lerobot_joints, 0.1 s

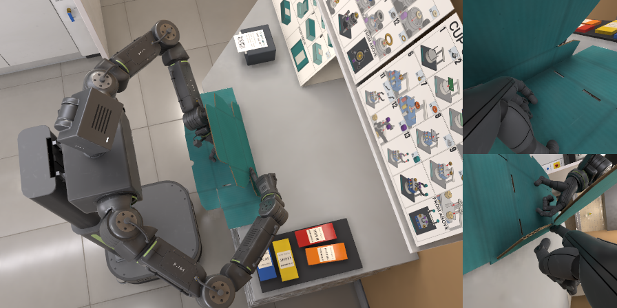R joints 61 49 -78 95 109 -43 -97, 524 -108 43, 48 25 -84, -39 92 5, 0, tips 31 70 72, 26 121 81, 4 30 61, -8 28 56, -16 27 61. L joints 67 47 -104 125 20 -43 101, 394 23 8, -14 -47 -87, -97 25 3, 39, tips 13 -4 97, 13 -74 96, 5 -36 63, -8 -34 55, -18 -33 50. Torso joints 766. Base. Camera 307 -514 1534, 7 34 -94, 97 -23 -1
{"right_j1.pos": 61.4, "right_j2.pos": 48.9, "right_j3.pos": -78.2, "right_j4.pos": 94.9, "right_j5.pos": 108.6, "right_j6.pos": -43.4, "right_j7.pos": -96.5, "right_grip.pos": 0, "right_thumb_x.pos": 31.2, "right_thumb_y.pos": 69.6, "right_thumb_z.pos": 72.4, "right_index_x.pos": 25.9, "right_index_y.pos": 120.6, "right_index_z.pos": 80.9, "right_middle_x.pos": 4.5, "right_middle_y.pos": 29.6, "right_middle_z.pos": 60.8, "right_ring_x.pos": -7.7, "right_ring_y.pos": 27.8, "right_ring_z.pos": 56.0, "right_little_x.pos": -15.8, "right_little_y.pos": 26.9, "right_little_z.pos": 61.5, "left_j1.pos": 66.8, "left_j2.pos": 46.6, "left_j3.pos": -104.4, "left_j4.pos": 124.9, "left_j5.pos": 20.4, "left_j6.pos": -43.0, "left_j7.pos": 101.4, "left_grip.pos": 48, "left_thumb_x.pos": 12.8, "left_thumb_y.pos": -3.8, "left_thumb_z.pos": 96.7, "left_index_x.pos": 12.8, "left_index_y.pos": -73.8, "left_index_z.pos": 96.4, "left_middle_x.pos": 5.2, "left_middle_y.pos": -36.5, "left_middle_z.pos": 62.6, "left_ring_x.pos": -8.4, "left_ring_y.pos": -33.5, "left_ring_z.pos": 55.4, "left_little_x.pos": -18.1, "left_little_y.pos": -32.8, "left_little_z.pos": 50.1, "t1.pos": 766.1, "forward.pos": 0.0, "left.pos": 0.0, "turn_left.pos": 0.0}

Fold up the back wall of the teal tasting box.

{"right_j1.pos": 62.1, "right_j2.pos": 42.8, "right_j3.pos": -76.7, "right_j4.pos": 79.8, "right_j5.pos": 121.5, "right_j6.pos": -53.3, "right_j7.pos": -102.0, "right_grip.pos": 0, "right_thumb_x.pos": 31.7, "right_thumb_y.pos": 70.0, "right_thumb_z.pos": 72.0, "right_index_x.pos": 30.1, "right_index_y.pos": 115.3, "right_index_z.pos": 87.1, "right_middle_x.pos": 4.5, "right_middle_y.pos": 29.6, "right_middle_z.pos": 60.7, "right_ring_x.pos": -8.2, "right_ring_y.pos": 27.2, "right_ring_z.pos": 56.1, "right_little_x.pos": -14.3, "right_little_y.pos": 27.1, "right_little_z.pos": 61.7, "left_j1.pos": 67.2, "left_j2.pos": 45.5, "left_j3.pos": -105.6, "left_j4.pos": 122.8, "left_j5.pos": 23.5, "left_j6.pos": -42.2, "left_j7.pos": 100.6, "left_grip.pos": 56, "left_thumb_x.pos": 12.8, "left_thumb_y.pos": -3.5, "left_thumb_z.pos": 96.7, "left_index_x.pos": 5.9, "left_index_y.pos": -84.4, "left_index_z.pos": 97.7, "left_middle_x.pos": 5.2, "left_middle_y.pos": -36.5, "left_middle_z.pos": 61.9, "left_ring_x.pos": -7.7, "left_ring_y.pos": -33.6, "left_ring_z.pos": 55.5, "left_little_x.pos": -17.7, "left_little_y.pos": -32.7, "left_little_z.pos": 49.4, "t1.pos": 764.5, "forward.pos": 0.1, "left.pos": 0.1, "turn_left.pos": 0.0}
